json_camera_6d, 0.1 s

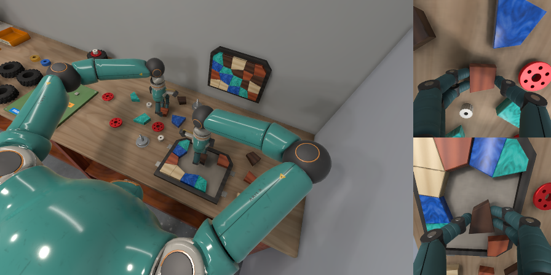R -27 75 778, -8 58 81, 30 -76 57, 29, tips 0 -24 146, 12 20 146, -12 24 147. L -212 -132 945, -6 58 81, -18 79 -58, 37, tips 0 28 145, 12 -27 146, -12 -26 146. Base. Camera 1610, 7 -58 -81
{"right": {"position": [-0.027, 0.075, 0.778], "rotation": [-0.949, -0.295, 0.112, 0.304, -0.761, 0.573], "gripper": 0.029, "thumb": [0.000, -0.024, 0.146], "index": [0.012, 0.020, 0.146], "middle": [-0.012, 0.024, 0.147]}, "left": {"position": [-0.212, -0.132, 0.945], "rotation": [0.981, 0.185, -0.059, -0.185, 0.794, -0.580], "gripper": 0.037, "thumb": [0.000, 0.028, 0.145], "index": [0.012, -0.027, 0.146], "middle": [-0.012, -0.026, 0.146]}, "base": [0.000, 0.000, 0.000]}

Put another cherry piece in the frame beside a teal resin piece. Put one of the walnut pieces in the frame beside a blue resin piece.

{"right": {"position": [-0.028, 0.080, 0.788], "rotation": [-0.946, -0.301, 0.117, 0.312, -0.758, 0.572], "gripper": 0.015, "thumb": [0.000, -0.014, 0.143], "index": [0.012, 0.013, 0.144], "middle": [-0.012, 0.013, 0.144]}, "left": {"position": [-0.212, -0.132, 0.945], "rotation": [0.981, 0.185, -0.059, -0.185, 0.793, -0.580], "gripper": 0.023, "thumb": [0.000, 0.017, 0.142], "index": [0.012, -0.020, 0.144], "middle": [-0.012, -0.018, 0.144]}, "base": [0.000, 0.000, 0.000]}
